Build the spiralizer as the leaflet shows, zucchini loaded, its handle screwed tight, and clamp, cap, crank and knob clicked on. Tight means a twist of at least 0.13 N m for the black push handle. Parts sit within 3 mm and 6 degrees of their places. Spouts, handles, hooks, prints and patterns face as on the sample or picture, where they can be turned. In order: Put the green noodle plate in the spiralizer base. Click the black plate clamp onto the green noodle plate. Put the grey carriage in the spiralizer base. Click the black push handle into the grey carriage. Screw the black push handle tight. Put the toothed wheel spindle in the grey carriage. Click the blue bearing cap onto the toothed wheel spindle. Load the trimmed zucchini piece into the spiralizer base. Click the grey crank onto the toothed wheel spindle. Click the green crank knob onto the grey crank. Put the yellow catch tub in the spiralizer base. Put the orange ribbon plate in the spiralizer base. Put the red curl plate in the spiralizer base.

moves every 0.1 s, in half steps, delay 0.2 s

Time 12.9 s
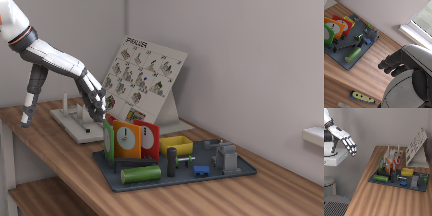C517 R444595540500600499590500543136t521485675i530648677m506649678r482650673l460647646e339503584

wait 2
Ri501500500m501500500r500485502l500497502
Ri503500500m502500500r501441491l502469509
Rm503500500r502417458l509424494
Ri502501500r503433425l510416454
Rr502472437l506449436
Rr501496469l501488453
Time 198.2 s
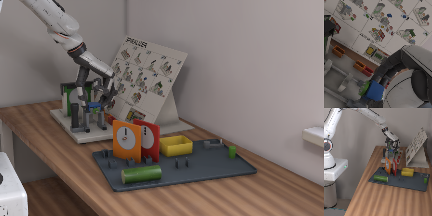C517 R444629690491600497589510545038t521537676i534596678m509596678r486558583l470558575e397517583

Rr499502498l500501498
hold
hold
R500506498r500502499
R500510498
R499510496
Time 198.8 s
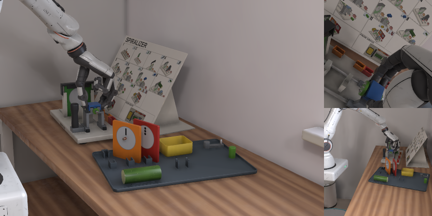C517 R444629690491600497589509545038t521537676i534596678m509596678r485560580l469559572e397517583

hold
hold
R499516496
R499522496
R499522496
hold
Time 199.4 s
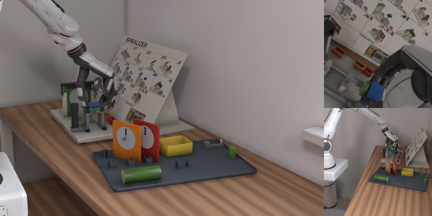C517 R444629690492600497589509545038t521537676i534596677m509595677r486561580l469559572e397517583

hold
R499526494
R497532492
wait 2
R496536490
R496542489
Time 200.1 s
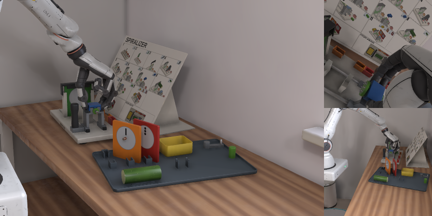C517 R444630690492600498589508545037t521536676i534595677m509595677r486561580l469559572e397517584

hold
hold
R496526490
R497512492
R497500494
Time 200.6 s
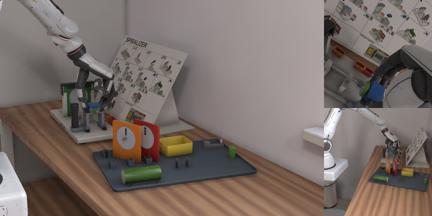C517 R444630690492600498589508545037t521536677i534594677m508594676r486561580l469559572e397517583

R497490496
R497490496
hold
R497494496
hold
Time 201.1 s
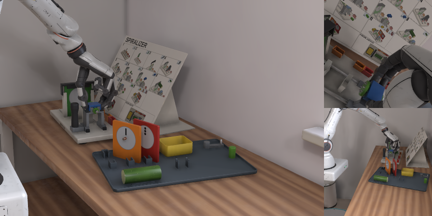C517 R444629690492600497589509545038t521536677i534595677m509595677r486561580l469559572e397517583

hold
R498500498
R498502498t503531491i498486497m500486495
R497502496t501511498i499495499m500495499
Rt500499500i500501500m499500500
Rt500499500m500501500
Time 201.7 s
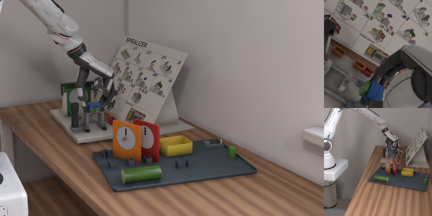C517 R444629690492600497589509545039t521536677i534595678m509595677r486561580l469559572e397517583

Rt500499500i500502500m500502500
Rt500498500i500502500m500502500
Rm500502500
Ri500501500
R502496498
R502484498m500499500
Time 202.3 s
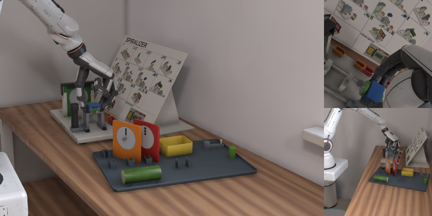C517 R443629690491600497589509545046t521532677i534599678m509599677r486561580l469559572e397517583

R500470498r500497504l501498504
R498466498i500499500r500496505
R498470498t500501499m500501500r500498508l501497505
R500482498i500500501r500499505l501499507
Rt500501500
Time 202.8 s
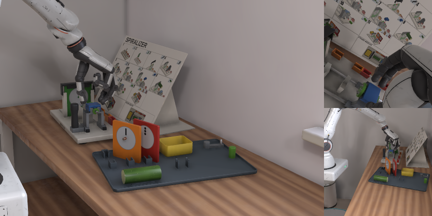C517 R444623690491600497589509545045t521532677i534599678m509599677r486557585l469556577e396516581

Ri500501500r500500503l500500505
Rr500500503
R501496494t500497500i500503500m500503501r500500503
R507482481500508498500t500495500i500505500m500505500r500500503l501500501
R516468463499516496500
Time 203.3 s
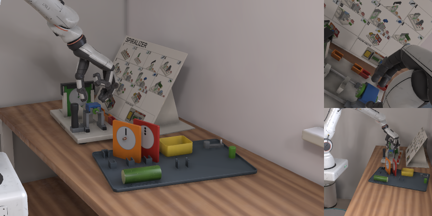C517 R444622689491600497589510544046t521533677i534600678m509600678r486557591l469556584e396515581

R523468445497526494500
R531476432497534492500
R532484428495536493500
R532490428495534493500
R534494425495536493500
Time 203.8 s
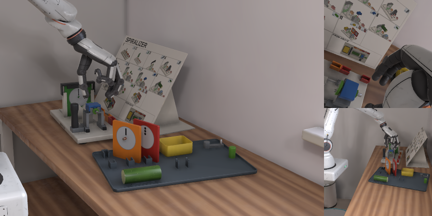C517 R450616677495600497597506524055t521529677i534604678m509605678r486557593l470556585e395512574

R534494425495536493500
R536496425495536493500
R534500425495536493500
R534502427495536493500
R534502427495536493500
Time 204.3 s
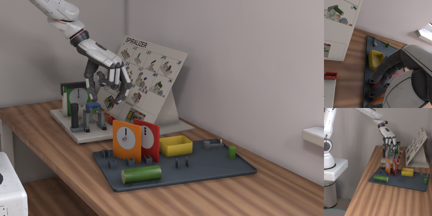C517 R460615655500600496599500487055t521529677i534604678m509605678r486557593l470556585e394510568

R534504427495536493500
R534506425495536493500
R536508427495536493500
R536510425495536493500
R534512427493536493500
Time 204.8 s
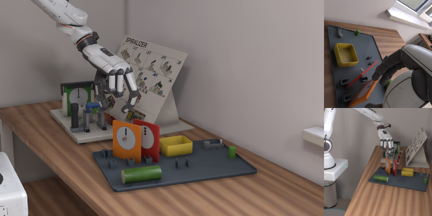C517 R468616637504600493590494457055t521529677i534605678m509605678r486557593l470556585e396510566

R534514427495536493500
R536516425495536493500
R536518425495536493500
R534522427495536493500
R536528425495536493500
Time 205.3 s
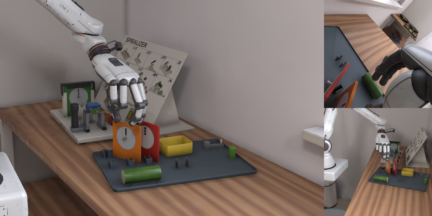C517 R479620615506599487568487428055t521529677i534605678m509605678r486557593l470556585e401511567

R536534427494536491500
R535540429495536493500
R528548438497530492500
R522552452497522494500
R513548469497514496500
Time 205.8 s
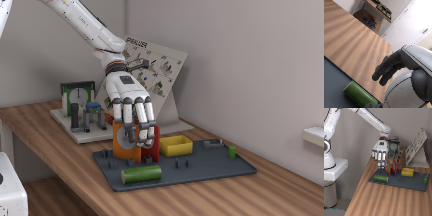C517 R487629597507598483542481411055t521529677i534605678m509605678r486557593l470556585e409514570

R506536485
R499518494500502498500
hold
hold
R500500498
